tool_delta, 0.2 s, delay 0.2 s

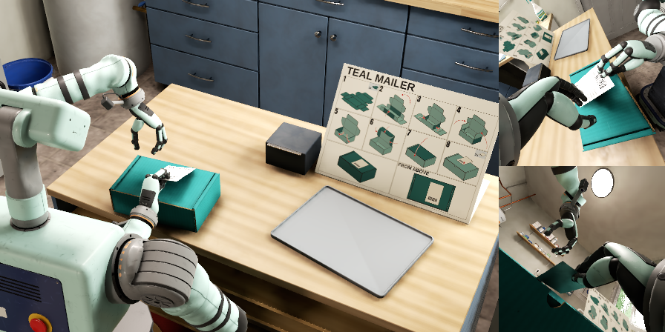R -230 1058 1300, 34 32 88, 11 -95 30, 0, tips 13 33 104, 17 41 105, 4 43 105. L -279 1024 1380, -22 96 -19, -97 -21 10, 30, tips 13 -18 104, 18 -60 105, 3 -60 105. Base. Camera 1178, -1 62 79, 100 2 0

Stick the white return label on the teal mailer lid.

R500481498525500500501t504513495i500495498m500497499 L487466504500500500500t500500500i500501500m500501500 B500500500
